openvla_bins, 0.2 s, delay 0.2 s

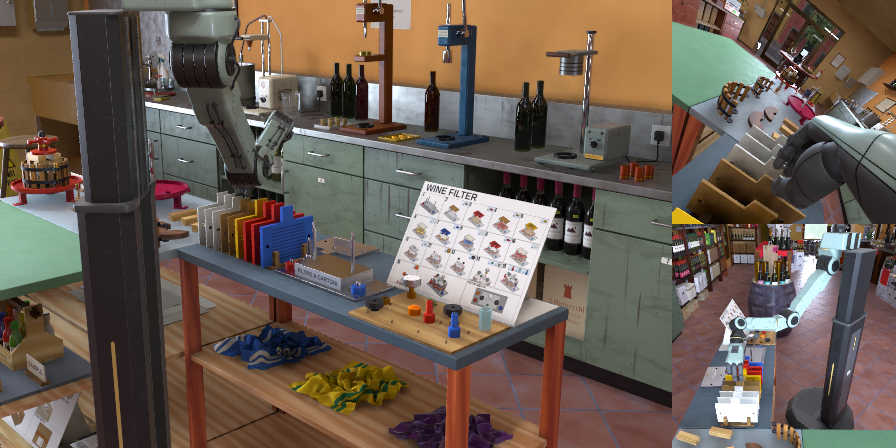R -279 -103 2570, -8 93 35, -67 -31 68, 12, tips 19 41 149, 31 72 150, 8 72 150, -13 48 80. Base. Camera 763, -1 -96 -27

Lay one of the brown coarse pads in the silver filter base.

128 136 130 128 128 128 28 128 128 128 128 128 128 128 128 128 128 128 128 128 128 128
